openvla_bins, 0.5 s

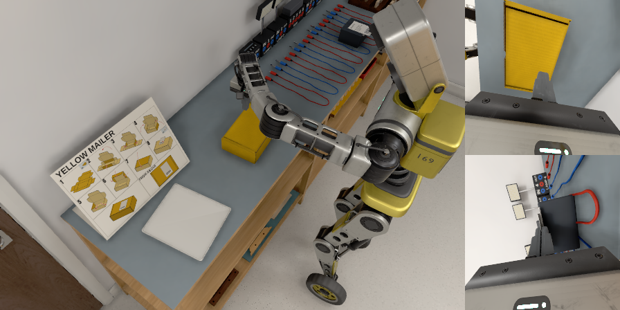R 691 -612 1831, -63 -59 51, 5 62 78, 0. L 50 -185 1403, 0 60 80, -86 -40 30, 0. Base. Camera 1184, 0 -60 -80

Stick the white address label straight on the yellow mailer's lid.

123 121 74 128 125 125 1 128 128 128 128 128 128 3 128 128 128
